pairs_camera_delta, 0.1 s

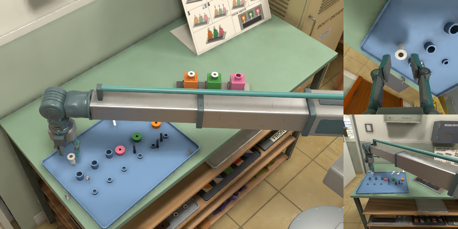R -321 114 1326, -1 63 77, 100 4 -2, 37. Base. Camera 1184, 1 -63 -77

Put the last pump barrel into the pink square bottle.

position x=+1 y=+10 z=+12 | base forward=+0 left=+0 turn_left=+0.0
